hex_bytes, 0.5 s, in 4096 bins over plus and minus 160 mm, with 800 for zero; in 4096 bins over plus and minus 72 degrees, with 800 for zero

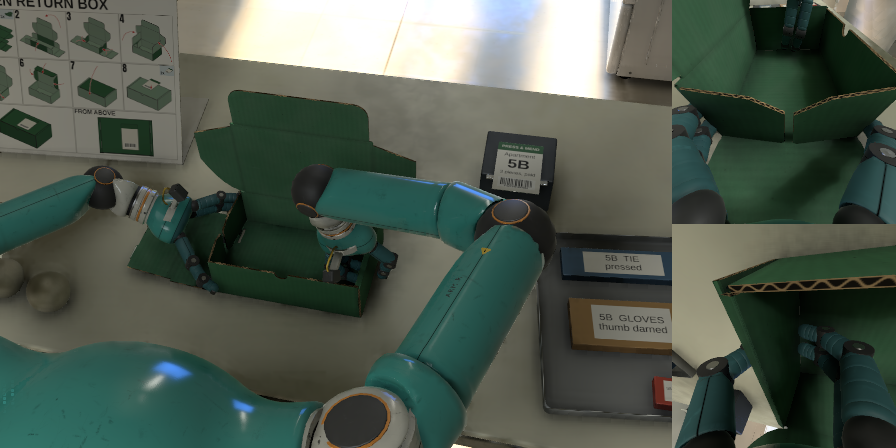R -9 1035 812, 28 95 13, -93 23 30, 28, tips 0 -22 145, 12 23 146, -12 23 146. L -231 1037 882, 88 42 -21, -26 7 -96, 126, tips 0 92 134, 12 -84 139, -12 -80 141. Base. Camera 1061, -4 75 66, 100 6 0

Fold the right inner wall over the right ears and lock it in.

79478D5F5688803802AC78007CF80E8008257FF80084180B800800800800800800000800800800800800800800800800800800800
